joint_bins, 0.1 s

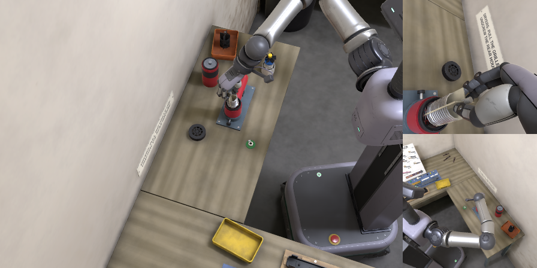R joints 127 68 54 120 -98 -53 35, 480 -177 138, -4 -2 -100, 94 34 -4, 8, tips 13 29 103, 20 49 105, 5 49 105, -9 36 47. Torso joints 713. Camera 627 664 1480, -3 -47 -88, -99 11 -3

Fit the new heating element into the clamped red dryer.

127 134 126 133 118 132 132 0 128 128 128 128 128 128 128 128 128 128 128 128 128
